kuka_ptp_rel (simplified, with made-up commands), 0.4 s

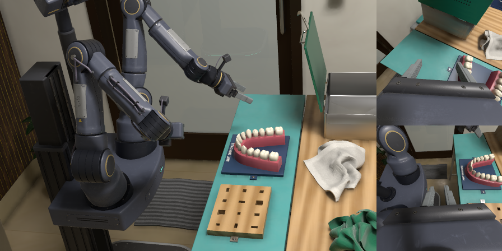R joints 90 -41 72 128 62 94 45, 281 -48 218, -6 76 -64, 100 8 0, 24. L joints 44 5 43 132 70 -34 109, 454 326 158, 70 32 -64, 42 -91 0, 88. Torso joints 449. Base. Camera 817 -1501 1195, -27 81 -52, 96 24 -12

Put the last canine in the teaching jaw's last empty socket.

END
